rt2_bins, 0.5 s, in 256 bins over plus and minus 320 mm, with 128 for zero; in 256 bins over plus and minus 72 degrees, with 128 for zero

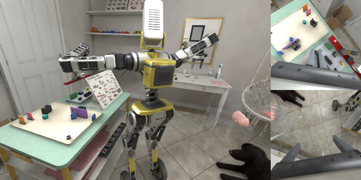R 192 -649 338, 0 0 -100, 0 100 0, 110. L 394 481 306, 0 40 -91, 100 -2 -1, 10. Base. Camera -682 446 560, 84 -40 -37, -41 -91 4

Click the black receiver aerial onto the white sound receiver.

0 128 128 128 128 128 128 0 178 118 139 128 128 86 255 128 128 128
